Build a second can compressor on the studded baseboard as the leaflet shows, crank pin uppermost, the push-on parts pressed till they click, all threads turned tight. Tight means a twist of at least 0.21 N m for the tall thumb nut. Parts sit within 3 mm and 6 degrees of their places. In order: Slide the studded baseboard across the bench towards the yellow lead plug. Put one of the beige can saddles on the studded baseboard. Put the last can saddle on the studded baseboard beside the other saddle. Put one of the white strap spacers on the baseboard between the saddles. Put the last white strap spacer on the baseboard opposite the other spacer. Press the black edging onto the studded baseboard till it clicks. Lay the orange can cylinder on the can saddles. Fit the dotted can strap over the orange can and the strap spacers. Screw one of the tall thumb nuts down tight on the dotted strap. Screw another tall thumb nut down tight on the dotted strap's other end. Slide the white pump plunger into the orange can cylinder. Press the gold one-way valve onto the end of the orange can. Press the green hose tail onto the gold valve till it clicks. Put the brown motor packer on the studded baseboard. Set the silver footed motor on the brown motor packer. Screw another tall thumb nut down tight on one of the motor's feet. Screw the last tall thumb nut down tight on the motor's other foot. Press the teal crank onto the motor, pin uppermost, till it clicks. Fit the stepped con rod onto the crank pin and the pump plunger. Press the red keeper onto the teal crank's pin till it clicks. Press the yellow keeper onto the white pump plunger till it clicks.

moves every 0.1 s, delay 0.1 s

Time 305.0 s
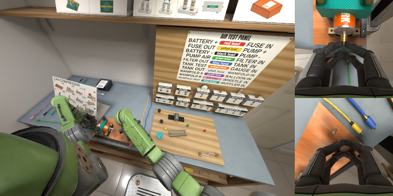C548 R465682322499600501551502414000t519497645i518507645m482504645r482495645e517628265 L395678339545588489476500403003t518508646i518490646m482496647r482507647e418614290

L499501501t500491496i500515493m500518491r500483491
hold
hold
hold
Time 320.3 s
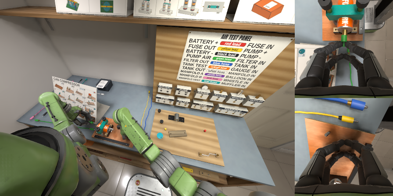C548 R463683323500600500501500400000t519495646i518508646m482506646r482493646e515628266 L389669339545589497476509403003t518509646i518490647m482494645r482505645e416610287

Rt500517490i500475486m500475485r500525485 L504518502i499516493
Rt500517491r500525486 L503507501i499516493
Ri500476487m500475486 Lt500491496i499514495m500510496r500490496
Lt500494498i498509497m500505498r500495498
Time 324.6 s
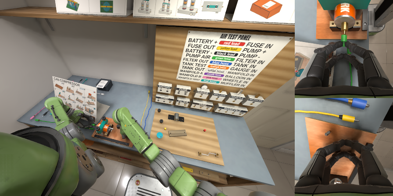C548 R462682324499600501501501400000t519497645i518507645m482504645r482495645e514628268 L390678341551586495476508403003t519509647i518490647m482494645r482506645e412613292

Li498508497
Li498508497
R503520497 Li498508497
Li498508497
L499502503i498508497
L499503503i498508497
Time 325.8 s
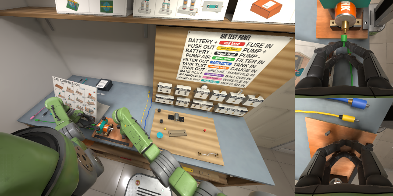C548 R462682324500600501501501400000t519497645i518507645m482504645r482495645e514628267 L389678341551586495476508403004t519509647i518490647m482494645r482506645e412613292

L501499499i498508497
L503500500i498508497
L503501501i498508497
L502502501i498508497
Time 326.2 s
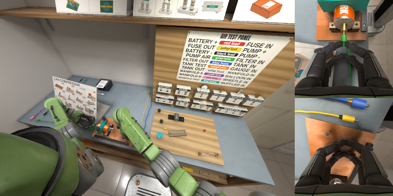C548 R462682324500600501501502400000t519497645i518507645m482504645r482495645e514628267 L390677341553585494476509403004t519509647i518490647m482494645r482506645e411613292

Li498508497
L500501501t500493497i498510496m500506498r500494498
L501502501t500492497i498511495m500508497r500493497
Li498511495
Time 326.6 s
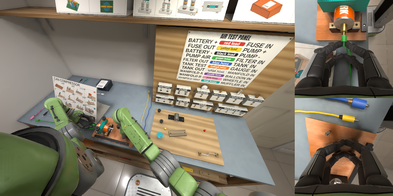C548 R462682324500600501501501400000t519497645i518507645m482504645r482495645e514628267 L390677341553585494476509403003t518509647i518490647m482494646r482506645e412613292

Li498511496
Li498511496
Li498511496
Li498512495r500492496
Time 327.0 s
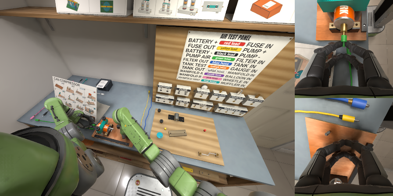C548 R462682324500600501501501400000t519497645i518507645m482504645r482495645e514628267 L391678341553585494476509403003t518509647i518490647m482494646r482506645e412613292

L500503502t501491496i498513494m500509496r500490496
L498503502t501490496i498515494m500511495r500489495
L498502502t500489495i498516493m500512494r500488494
Lt500491495i498514494m500510495r500490495
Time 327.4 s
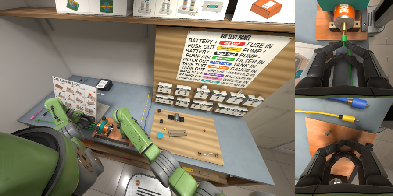C548 R462682324500600501501501400000t519497645i518507645m482504645r482495645e514628267 L390678341553585494476509403003t519509647i518490647m482494646r482506645e411613292

Lt500494497i498509496m500506497r500495497
Lt500495498i498508497m500504498r500496499
Li498508497
L499500502i498508497
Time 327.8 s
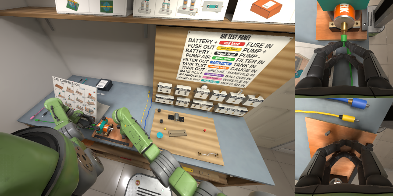C548 R462682324500600501501502400000t519497645i518507645m482504645r482495645e514628267 L390678341553585494476509403004t519509647i518489647m482494645r482506646e411613292

L498498501500500502500i498508497
L499498501i498508497
L502499501i498508497
L503501501i498508497
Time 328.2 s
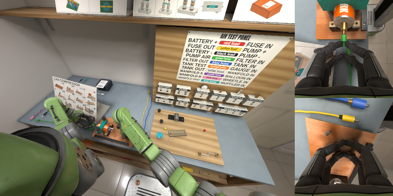C548 R462682324499600502501502400000t519497645i518507645m482504645r482495645e514628268 L390677341551586495476508403004t519509647i518489647m482494646r482506646e412613292

Li498508497
L501502501i498508497
Li498509497m500505498r500495498
L502502501i498508497
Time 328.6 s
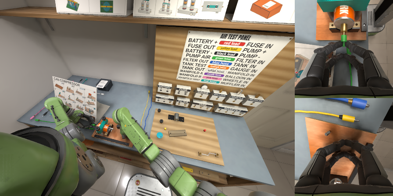C548 R462682324500600501501501400000t519497645i518507645m482504645r482495645e514628267 L390677341551586495476508403004t519509647i518489647m482494646r482506646e413613291

Lt500493497i498510496m500506497r500494497
L503501501t500492497i498511496m500508497r500493497
L500501501t500491496i498513494m500510495r500490495
Li498513494
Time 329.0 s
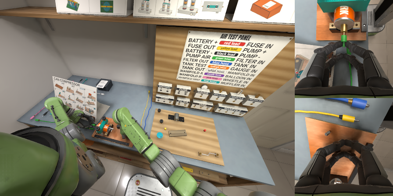C548 R462682324500600501501501400000t519497645i518507645m482504645r482495645e514628267 L391677341551586495476509403003t518509647i518490647m482494646r482506646e413613291

Li498513494
Li498513495r500491496
Li498513495
Li498513495
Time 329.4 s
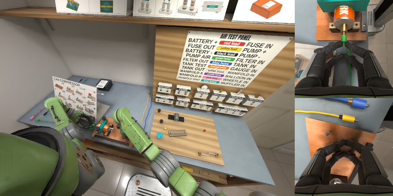C548 R462682324500600501501501400000t519497645i518507645m482504645r482495645e514628267 L390677341551586495476508403003t519509647i518490647m482494645r482506645e413613291

L500502502t500490495i498515493m500512494r500489494
L498502502t500489495i498516493r500488494
L496502502i498516493
Lt500493497i498512495m500508497r500492497
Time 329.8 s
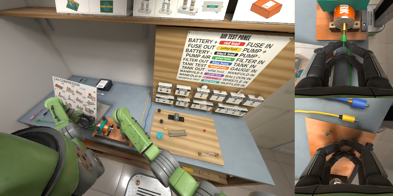C548 R462682324499600501501502400000t519497645i518507645m482504645r482495645e514628267 L390677341551586494476508403003t519508646i518490647m482494645r482505645e412613291

Lt500495498i498508497m500504499r500496499
Li498508497
Li498508497
L500501502i498508497m500505498
L500502502500499500500i498508497
L501503501500498499500i498508497
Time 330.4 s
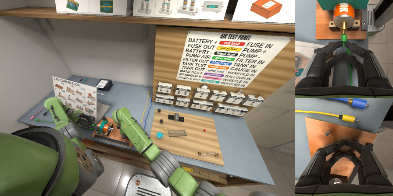C548 R462682324500600502501502400000t519497645i518507645m482504645r482495645e514628267 L389678341551586495476508403003t519509647i518489647m482493646r482506646e412613292

L502502500i498508497
L502501500i498508497
L502502501i498508497
L502502501i498508497
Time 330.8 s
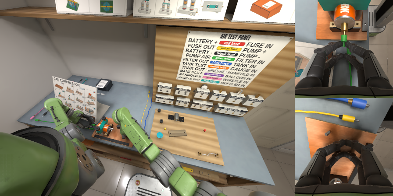C548 R462682324500600502501502400000t519497645i518507645m482504645r482495645e514628267 L390678341552585496477509403003t519509647i518489647m482493646r482506646e412613291

L501502501i498508497
Li498508497
L501501501i498508497
Li498508497
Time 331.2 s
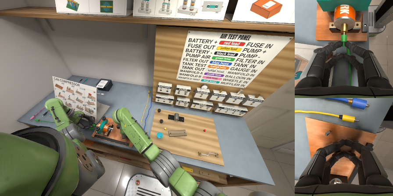C548 R462682324500600502501502400000t519497645i518507645m482504645r482495645e514628267 L391678340552585496477509403003t519509647i518489647m482493646r482506646e413614291

L502501501i498508497
L502501501i498508497
L503501501i498508497
L503501501i498508497
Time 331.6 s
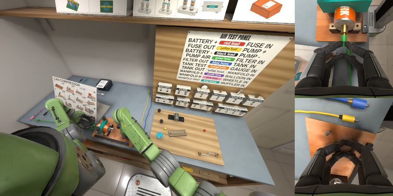C548 R462682324500600502501502400000t519497645i518507645m482504645r482495645e514628267 L392678340552585496477509403003t519509647i518489647m482493646r482506646e413614290

L503501501i498508497
L502501501i498508497
L502502501i498509496m500506497
Lt500493497i498511496m500507497r500493497
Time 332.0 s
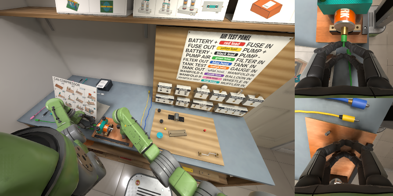C548 R462682324500600502501502400000t519497645i518507645m482504645r482495645e514628267 L393678340552585496477509403004t518509647i518489647m482493646r482506646e414614290

L500501501t501492497i498512495m500509496r500492496
Li498513495r500491496
Li498513495
Lt500492496i498513495
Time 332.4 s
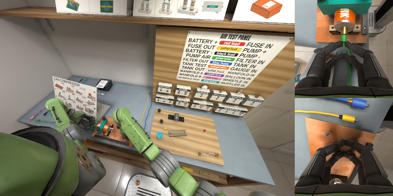C548 R462682324500600501501502400000t519497645i518507645m482504645r482495645e514628267 L392678340552585496477509403003t519509647i518490647m482494646r482506646e414613290

Li498513495
Li498513495
L501502501t500490495i498516493m500512494r500489494
L502502501t500485493i498523488m500519490r500481490
